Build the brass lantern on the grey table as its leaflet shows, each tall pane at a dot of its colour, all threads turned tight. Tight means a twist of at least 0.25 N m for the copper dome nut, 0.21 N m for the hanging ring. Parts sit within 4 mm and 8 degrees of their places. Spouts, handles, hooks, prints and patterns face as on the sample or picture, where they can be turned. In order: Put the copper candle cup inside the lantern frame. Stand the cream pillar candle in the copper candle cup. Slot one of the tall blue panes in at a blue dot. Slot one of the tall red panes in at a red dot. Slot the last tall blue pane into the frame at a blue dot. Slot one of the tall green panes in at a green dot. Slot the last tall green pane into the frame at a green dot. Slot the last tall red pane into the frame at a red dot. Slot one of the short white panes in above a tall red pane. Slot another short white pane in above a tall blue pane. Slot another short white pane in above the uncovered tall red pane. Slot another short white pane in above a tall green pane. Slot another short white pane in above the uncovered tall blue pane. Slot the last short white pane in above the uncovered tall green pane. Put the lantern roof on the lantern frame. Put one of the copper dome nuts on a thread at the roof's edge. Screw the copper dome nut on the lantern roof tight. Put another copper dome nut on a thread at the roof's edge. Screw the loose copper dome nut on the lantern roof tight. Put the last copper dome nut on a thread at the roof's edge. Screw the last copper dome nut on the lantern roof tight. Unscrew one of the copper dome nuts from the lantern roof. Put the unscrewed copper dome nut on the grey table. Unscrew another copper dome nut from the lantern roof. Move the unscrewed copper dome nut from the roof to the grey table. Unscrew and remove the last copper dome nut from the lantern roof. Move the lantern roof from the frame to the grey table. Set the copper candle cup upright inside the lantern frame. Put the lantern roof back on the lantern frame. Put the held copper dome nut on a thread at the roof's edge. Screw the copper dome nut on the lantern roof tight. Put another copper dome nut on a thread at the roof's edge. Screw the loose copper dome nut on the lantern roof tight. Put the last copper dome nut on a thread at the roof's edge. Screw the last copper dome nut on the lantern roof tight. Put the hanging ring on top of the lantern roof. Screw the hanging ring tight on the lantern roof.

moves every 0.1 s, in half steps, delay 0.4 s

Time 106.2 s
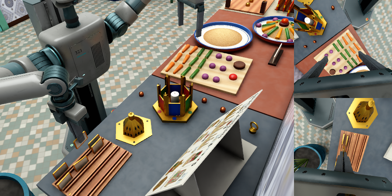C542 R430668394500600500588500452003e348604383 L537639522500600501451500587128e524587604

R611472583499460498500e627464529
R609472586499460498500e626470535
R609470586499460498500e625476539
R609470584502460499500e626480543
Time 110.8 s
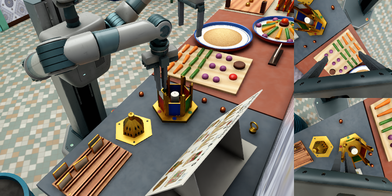C542 R501660446500600500591500542014e424592409 L537640522500600500451500587128e524587605

R402518419498546501500
R397532415500548500500e394510441
R394538411500548500500e391514444
R392538410500548500500e387518447
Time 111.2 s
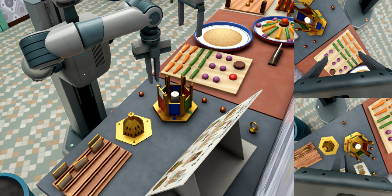C542 R491647438500600500596500528014e410586404 L537640522500600500451500587128e524587604

R392540410501548502500e388526450
R392540412501548502500e388530455
R392540412501548502500e389536459
R392540412500548500500e388540463
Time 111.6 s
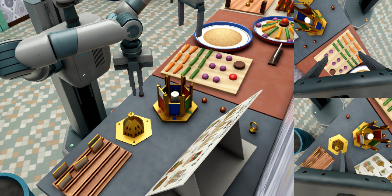C542 R477652425500600500600500504014e396587397 L537640522500600500451500587128e524587605

R392540410500546500500e387542469
R393540410498546501500e389544475
R394540411499546502500e395548480
R399542416499548502500e402552484
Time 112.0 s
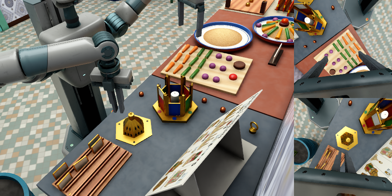C542 R459658411500600500597500477014e377592389 L537639522500600500451500587128e524587605

R405544423501548502500e409552488
R416552432500542500500e423552491
R429558441500532500500
R449560460498520501500
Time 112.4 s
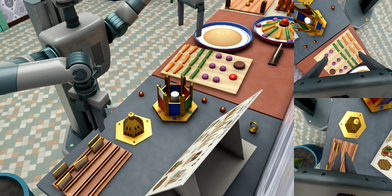C542 R442665396500600500588500452014e357599384 L537639522500600500451500587128e524587605

R468554476
R485536490
hold
R498504501
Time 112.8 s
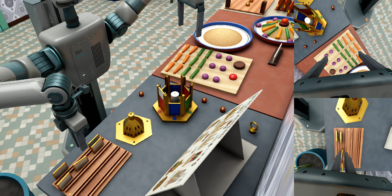C542 R428674383500600501573501432014e342608382 L537639522500600500451500587128e524587604

hold
hold
hold
hold
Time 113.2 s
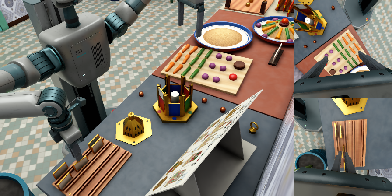C542 R424681380500600500570500428014e339613381 L537639522500600501451500587128e524587604

R501498504
hold
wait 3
R498508501500498500500
R498520501
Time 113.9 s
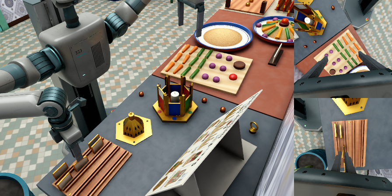C542 R424681380500600500570500429014e339613381 L537639522500600501451500587128e524587604

R498538501e503530489
R498548501e503538487
R498546501e503532489
R498538501
R501522502
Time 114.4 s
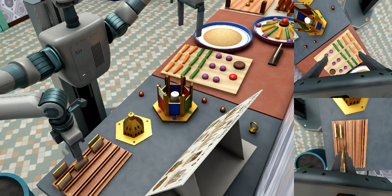C542 R424683380500600500571500429014e339613381 L537639522500600501451500587128e524587604

hold
hold
hold
R498498501500500500486
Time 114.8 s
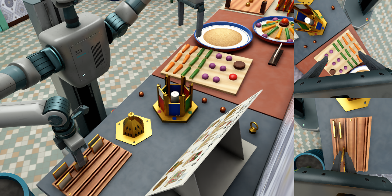C542 R424691380500600500571500429014e339618379 L537639522500600501451500587128e524587604

hold
hold
hold
hold
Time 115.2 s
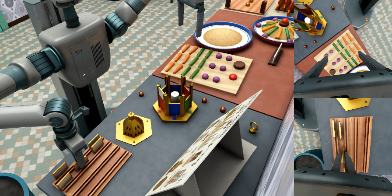C542 R424692380500600500571500429012e339619379 L537639522500600501451500587128e524587604

hold
R499478502
R501454502
R505416505
R513392511500502500500
R539386527500508500500e543436513
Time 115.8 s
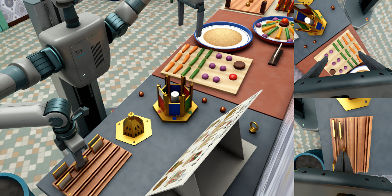C542 R424692380499600500571501429003e339619379 L537639522500600501451500587128e524587604

R564398544500516500500e568424514
R590420562500526500500e596420517
R605440570500532500500e611424519
R613456576500536500500e618432521
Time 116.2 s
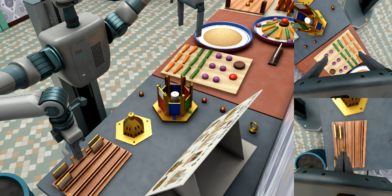C542 R425679381500600500570500429003e340615380 L537639522500600501451500587128e524587604

R617466577499536498500e624438525
R618472579499534498500e625444531
R618474579499534498500e625450538
R618472579499532498500e625454544
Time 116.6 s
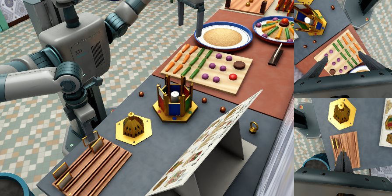C542 R440666390499600500559501419003e353603383 L537639522500600501451499587128e524587604

R618472579499534498500e624460550
R618470579499534498500e624464556
R618472579499534498500e624468563
R618472579499532498500e621474568
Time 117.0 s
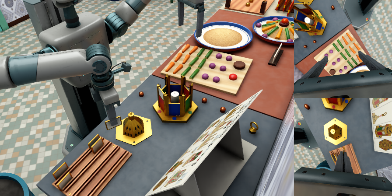C542 R462661405499600500540500408003e378591390 L537640522500600501451500587128e524587604

R617472577499532498500e620478572
R617474577499534498500e617486577
R617474575501534498500e617492583
R614480574499536498500
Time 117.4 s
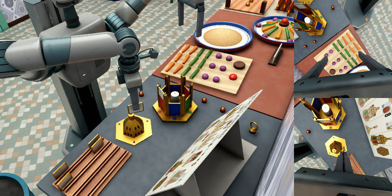C542 R479656416499600500523500403003e394586397 L537639522500600501451500587128e524587604

R607488570499536498500
R582502556499526498500
R556516538
R528516519
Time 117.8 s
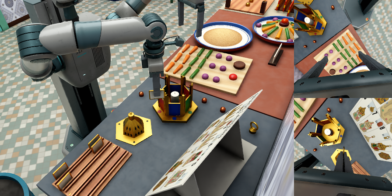C542 R499652429499600500504500400003e413582410 L537640522500600501451500587128e524587605

hold
R501500502
R499498502499500498500
hold
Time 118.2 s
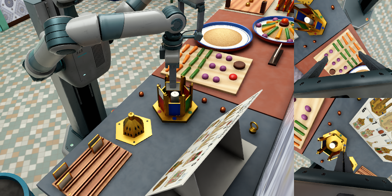C542 R513653438499600500490500400003e428584422 L538640522500600500451500587128e524587604

hold
R496498499
hold
R495500497
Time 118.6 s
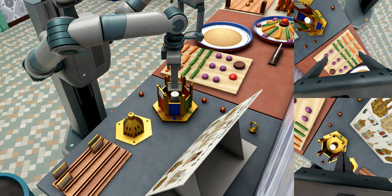C542 R514654438500600500490500400003e430585422 L537639522500600500451500587128e524587604

R495504497500502500500
R495514497
R495528497
R496538499
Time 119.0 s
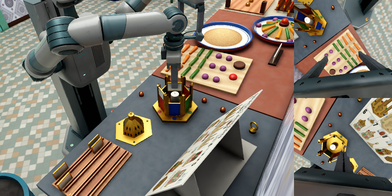C542 R514654438500600500490500400003e430585422 L537639522500600500451500587128e524587604

R496542499
R498546501502500499500
R496552501
R496552501
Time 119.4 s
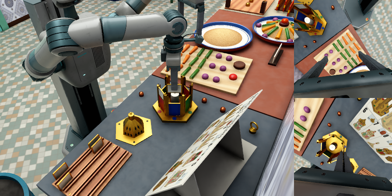C542 R514657438500600499489500401003e430585421 L537639522500600500451500587128e524587604

R496546499
R498530499
R498514499
hold
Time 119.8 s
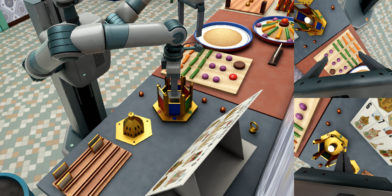C542 R514665438500600500489500401003e430588419 L537640522500600500451500587128e524587604

hold
hold
hold
hold
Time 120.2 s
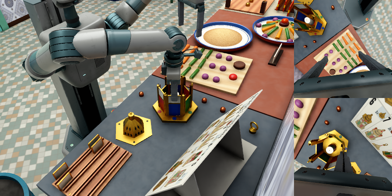C542 R514670438500600500490500401003e431591418 L537640522500600500451500587128e524587604

R496498499
hold
hold
hold
R496498499500500500511
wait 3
R498488501
R498468499e501488512
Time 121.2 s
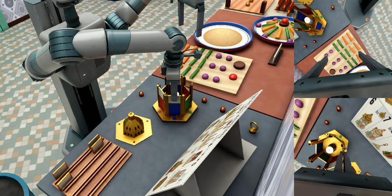C542 R513670438500600500490500401014e431591417 L537640522500600500451500587128e524587604

R496436499
R491400496
R476384488500496500500
R451388472500490500500
R422418453500480500500
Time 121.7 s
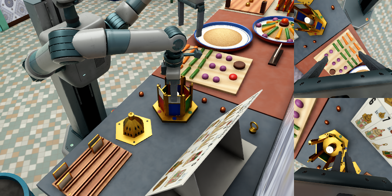C542 R513668438500600501489501401014e430589419 L537640522500600500451500587128e524587604

R397456438500470500500e407478441
R382490429500464500500
R377514427500464500500
R376526429501464502500
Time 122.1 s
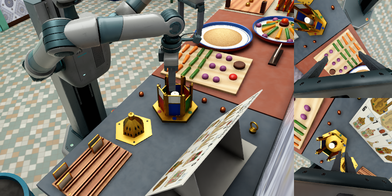C542 R509651435500600500493500400014e423582418 L537640522500600500451500587128e524587604

R376532429501466502500
R376532429501466502500e387530430
R376532427500466500500e384534435
R376532427498466501500e382538442
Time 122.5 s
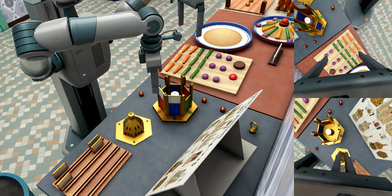C542 R493648425501600500509500400014e409581408 L537639522500600500451500587128e524587604

R376534427501466502500e383546446
R376534427501466502500e385552452
R377534427501466502500e382556456
R378532428500466500500e381560463
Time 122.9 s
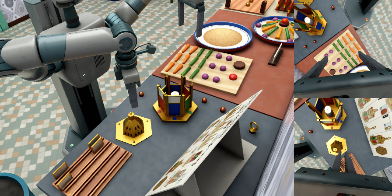C542 R473653413501600500529500404014e389585396 L537640522500600500451500587128e524587605

R376532429498466501500e381564469
R376532429498466501500e383568477
R376534429499466502500e385570485
R378534428501464502500e389574490
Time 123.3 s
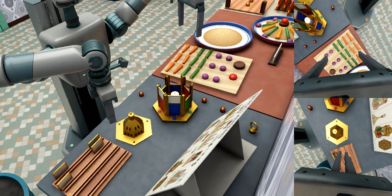C542 R451660399501600500549500413014e363596386 L537639522500600500451500587128e524587605

R380536428501464502500e391578496
R383544431501464502500e399576502
R391556437499468502500
R413562450499476502500
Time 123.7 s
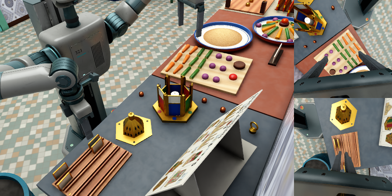C542 R433665389501600500564499423014e348604383 L537639522500600500451500587128e524587605

R441560467498486501500
R468548484
R486528496
hold
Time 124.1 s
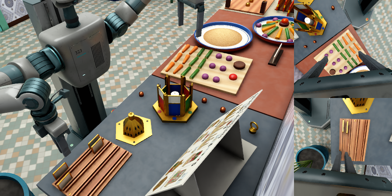C542 R412674376500600501579500439014e326621383 L537639522500600500451500587128e524587604

hold
hold
hold
hold
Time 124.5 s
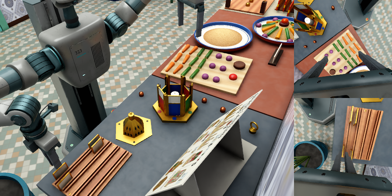C542 R406681372500600500582500442014e322626383 L537639522500600501451500587128e524587604

R501498502
R503498503
hold
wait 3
R499508502500498500500
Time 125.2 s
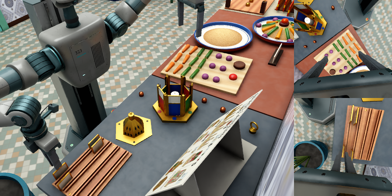C542 R406681373500600500582500442014e322626383 L537639522500600501451500587128e524587604

R499520502
R499538502
R499548502
R499546502
R499536502
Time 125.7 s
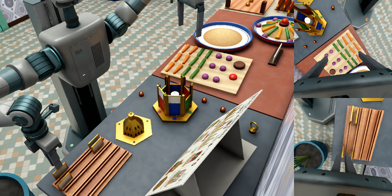C542 R406682373500600500582500443014e323625383 L537639522500600501451500587128e524587604

R501520502
hold
R501502502
hold
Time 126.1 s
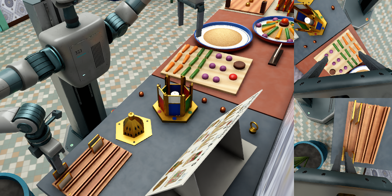C542 R406690373500600500582500443014e322628383 L537639522500600501451500587128e524587604

R498498501500500500486
hold
R499498502
hold
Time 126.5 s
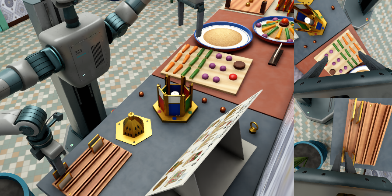C542 R406692373500600500582500443014e322629383 L537639522500600501451500587128e524587604

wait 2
R501480502
R501456502e507476502
R503418503
R511394509500498500500
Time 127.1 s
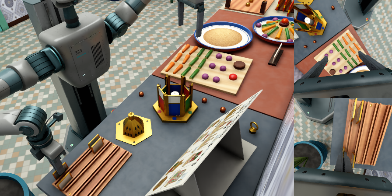C542 R406692373500600500582500443003e322629383 L537639522500600501451500587128e524587604

R535388528500494500500
R561400545501488502500
R586424563501480502500e588420494
R602446573500472500500e600422495
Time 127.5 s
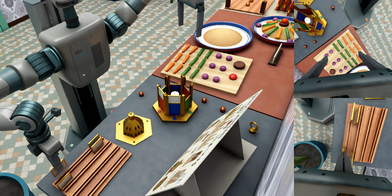C542 R407682373500600500582500443003e323625383 L537639522500600501451500587128e524587604

R610462579500470500500e607430497
R611472583499470498500e612438500
R611478583499472498500e617444502
R613478583501472498500e619448508
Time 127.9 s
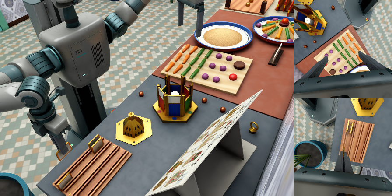C542 R417668380499600500586501449003e331616382 L537639522500600501451500587128e524587604

R613480583502472499500e624452513
R613480583502474499500e626458519
R613480583499474498500e627462522
R613480583499474498500e626468527
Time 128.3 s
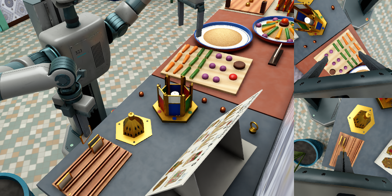C542 R435664393499600499593500465003e349605382 L537639522500600501451500587128e524587604

R613478583499472498500e626472533
R612478581501472498500e625476539
R612478581501472498500e623480546
R612478581501472498500e622484551
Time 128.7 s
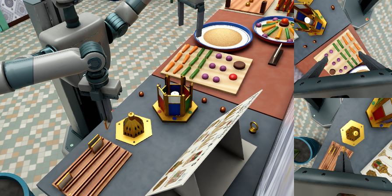C542 R454661407499600500598501479003e370597385 L537639522500600501451500587128e524587604

R612480581499472498500e623490555
R610480581499472498500e623494561
R610480581499472498500e620498566
R610480581499474498500e618502573
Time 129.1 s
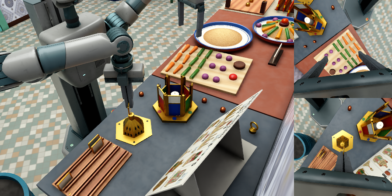C542 R473657420499600500600501495003e390592391 L537640522500600501451500587128e524587604

R610480581499474498500e616506580
R612480581499474498500e614510586
R612480581499472498500e613516593
R610482579499470498500e609520600
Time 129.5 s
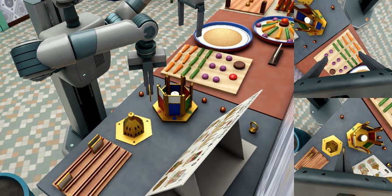C542 R492654433499600500599501511003e410590401 L537640522500600501451500587128e524587605

R607488578499470498500e607528605
R602500573499472498500e598534605
R579514559499480498500
R553524539
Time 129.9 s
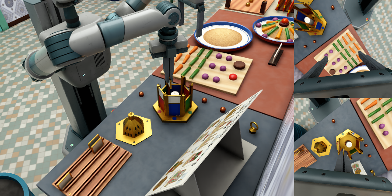C542 R511651447499600500596501526003e429591415 L537639522500600500451500587128e524587604

R524522518
hold
hold
hold
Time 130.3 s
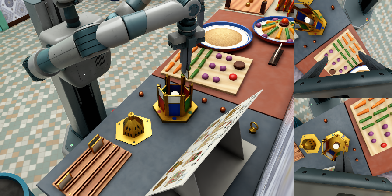C542 R527652458499600500592501540003e446596432 L538640522500600500451500587128e524587604

hold
hold
hold
R496498499
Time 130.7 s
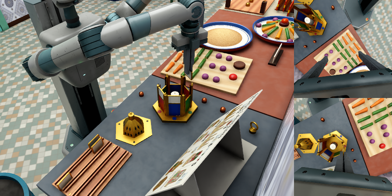C542 R529654460500600500591500541003e449598435 L537639522500600500451500587128e524587604

R493498498
hold
hold
hold
hold
